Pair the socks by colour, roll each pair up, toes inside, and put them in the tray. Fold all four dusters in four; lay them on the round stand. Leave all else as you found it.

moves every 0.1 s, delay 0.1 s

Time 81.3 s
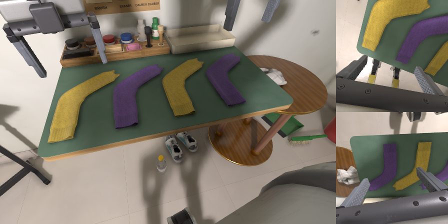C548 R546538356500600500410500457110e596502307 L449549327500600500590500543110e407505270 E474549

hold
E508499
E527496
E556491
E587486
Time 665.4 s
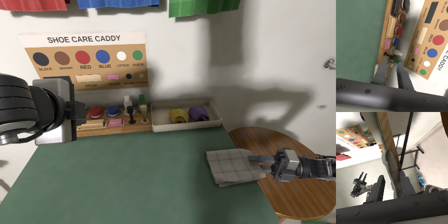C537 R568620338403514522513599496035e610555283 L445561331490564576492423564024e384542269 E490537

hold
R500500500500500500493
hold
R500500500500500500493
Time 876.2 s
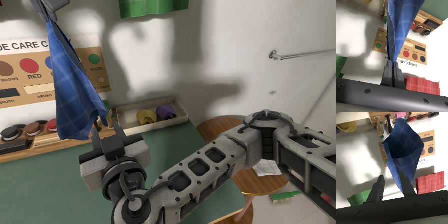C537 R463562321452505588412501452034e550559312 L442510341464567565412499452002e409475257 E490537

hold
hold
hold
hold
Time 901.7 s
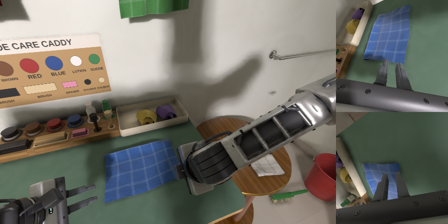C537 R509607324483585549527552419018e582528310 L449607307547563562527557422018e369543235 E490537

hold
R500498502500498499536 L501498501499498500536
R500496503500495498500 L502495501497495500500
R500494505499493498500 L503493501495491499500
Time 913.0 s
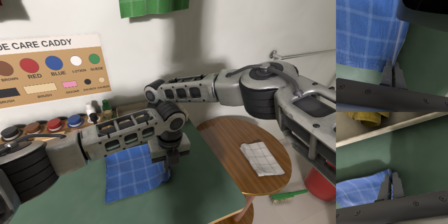C537 R489614358498600499595502531005e543534316 L498614329498600499595502530004e437560293 E490537

R499491500 L498491499500500499500
R500493500500500499500 L499493499
R499494500 L500495500
L500497500
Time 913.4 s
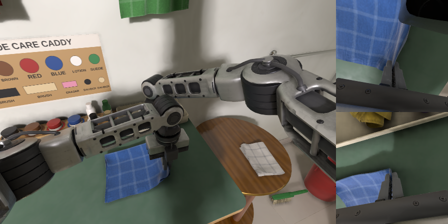C537 R489611358499600500595501530004e543533316 L498611328499600499595501530004e436559293 E490537

hold
hold
hold
R500495500 L499495499
R499488499500501501500 L498489499500501500500
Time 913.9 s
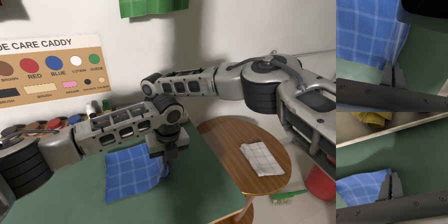C537 R488610358499600500595501531004e543532316 L498610328499600499595501530004e436559293 E490537

R499481499500502501500 L496481498500502500500
R500476500500503501500 L495476497500503501500e494486504
R499473499500504501500 L495473497500504501500
R499471499499505501500e503483499 L494472497500504501500
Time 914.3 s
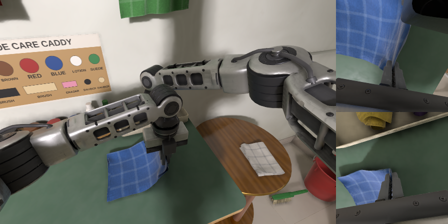C537 R488602357498600500596502528004e545528316 L496602328498600500596502528004e434555294 E490537

R500471499499505502500e504482499 L495471497499505501500
R500471500500505502500e506483498 L495471498499505502500e496474505
R501472499500506502500e506485498 L497472498500506502500e495467504
R501473499500507502500 L498473499500507501500e497467504
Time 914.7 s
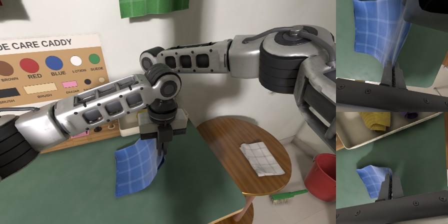C537 R488590357496600499598504521004e547521315 L494590327496600499598504521004e432547296 E490537

R503476499500509502500 L499476499500510501500e498472502
R505479499500511502500 L500478500500511502500e500475501
R507480499500512502500 L500480500501512502500e503481501
R510481499500512501500 L500481500501512502500e502484500
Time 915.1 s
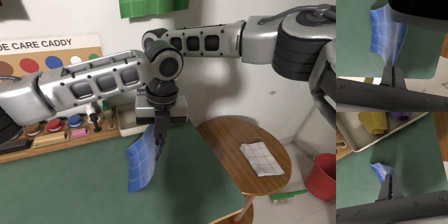C537 R489579356493600500599507508004e551515314 L493579326494600501600506508004e431534297 E490537

R512482499500512501500 L500481500501512502500e501480499
R513483499500512502500 L500482500501512502500e502480499
R515483499499512502500 L501483500501512502500e500483498
R516485499499512502500 L501485500501512502500
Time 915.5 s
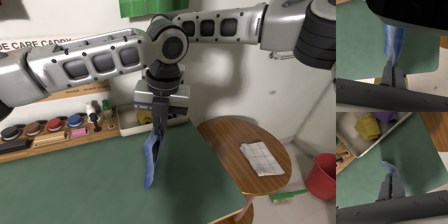C537 R494571356491600502599510490004e558510312 L493571326491600504599509490004e432526297 E490537

R517487498500512502500 L501487500501512502500
R517489498500512502500 L501489500502512501500e500487498
R517491498500512501500 L501491499502512501500e499484497
R517493497500512501500 L501493499501512502500e499488497
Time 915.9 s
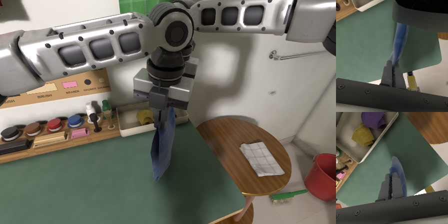C537 R502565355488599504595513470004e568506309 L494565326490599508595512470004e432519296 E490537

R518495497501512501500 L502495499501512502500
R519497496501512501500 L504497499501512501500
R520498495501513501500 L507497499501512500500
R522498494501513501500 L509498498501512500500
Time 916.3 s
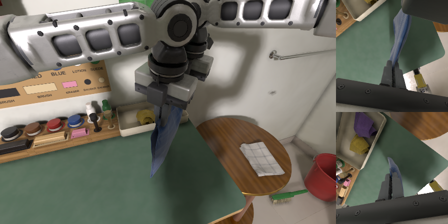C537 R509563353487599507589515456004e574504307 L495563326490599511589514456004e433517296 E490537

R524498493501512501500e523495488 L512498497501512501500
R526498492501512501500e523494486 L514498496502512501500
R527498491501512500500 L515498496502511501500
R527498490501512500500 L516498496501512501500
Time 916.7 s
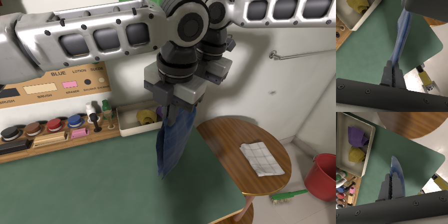C537 R519562350486599510579517441004e584502302 L500562325492598515579516441004e436516296 E490537

R527499490501512500500 L516498497501512501500
R527499489501513500500 L517499496501512500500
R527499488500513501500 L516499496501512500500
R526499488501512501500 L516499497501512501500
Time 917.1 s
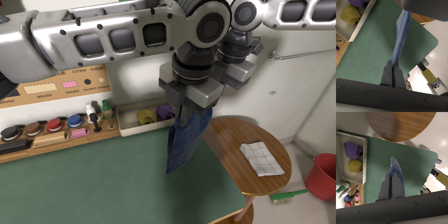C537 R531561344488598514565519426004e598503293 L508561323494598519566518427004e442516296 E490537

R524500488501512500500 L515499497502511501500
R522500487501512500500e517502483 L514499497502511500500
R520500487501512500500 L512500497501512500500
R518501488501512500500 L511501498501512501500
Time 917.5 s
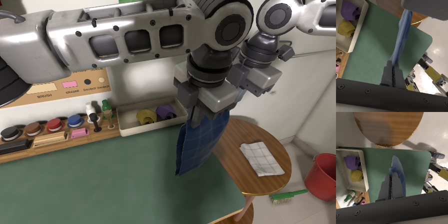C537 R539561339489598517552521417004e604504287 L514560322497598522554520418004e445516296 E490537

R516502488500512500500 L509503499501512501500
R514503489500511500500 L508504499501511500500
R510503491501509500500 L506503498501508500500
R507503493501507500500 L504502499501506501500
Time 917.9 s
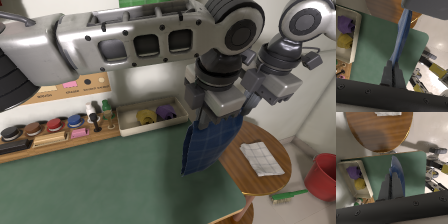C537 R546561333491598520537522410004e610507281 L518561322500597524538522410004e447517296 E490537

R504502497 Le500497499
hold
L499500500
hold
